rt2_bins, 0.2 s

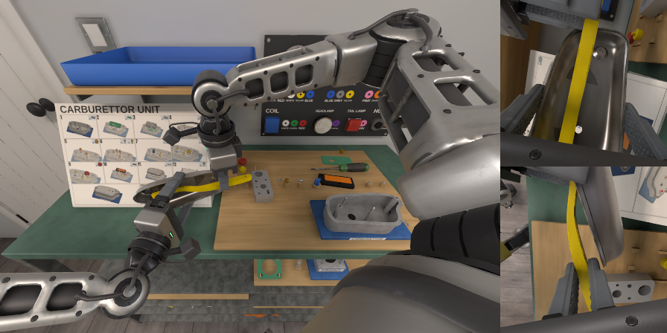R 404 -158 144, 3 -1 -100, 97 -25 3, 13. L 443 -71 127, 73 -68 3, 3 -1 -100, 89. Base. Head -33 40. Camera 112 -45 450, 64 -42 -64, -54 -84 0

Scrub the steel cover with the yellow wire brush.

0 127 113 128 129 129 131 255 128 128 128 128 128 128 72 128 128 128 128 128
